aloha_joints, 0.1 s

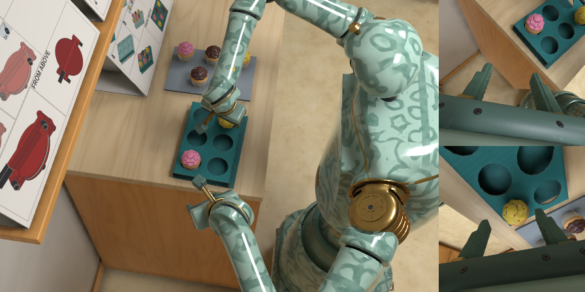R joints 121 14 -122 104 -103 96 -18, 426 -112 110, -4 -33 -94, 94 -33 8, 70. L joints 66 66 -55 132 -122 75 -14, 442 177 159, 36 -51 -79, -82 -58 0, 60. Torso joints 314. Base. Camera 354 730 1326, 5 -52 -85, -99 -14 2
[1.147, 1.147, -0.968, 2.296, -2.130, 1.313, -0.246, 0.55, 2.109, 0.236, -2.124, 1.824, -1.793, 1.674, -0.319, 0.64, 0.314, 0.000, 0.000, 0.000]

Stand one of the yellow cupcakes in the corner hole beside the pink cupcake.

[1.146, 1.148, -0.968, 2.296, -2.129, 1.311, -0.247, 0.55, 2.133, 0.106, -2.194, 1.738, -1.764, 1.763, -0.611, 0.64, 0.314, 0.000, 0.000, 0.000]
